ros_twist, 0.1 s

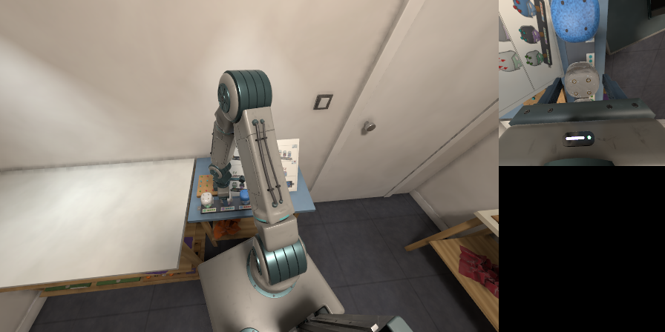R 428 30 97, 0 0 -100, -94 35 0, 78. Camera -7 116 816, 59 -29 -75, -44 -90 0

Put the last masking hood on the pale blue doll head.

twist: {linear: {x: 0.005, y: -0.007, z: 0.091}, angular: {x: 0.00, y: 0.00, z: 0.00}}
gripper: {position: 0.078}
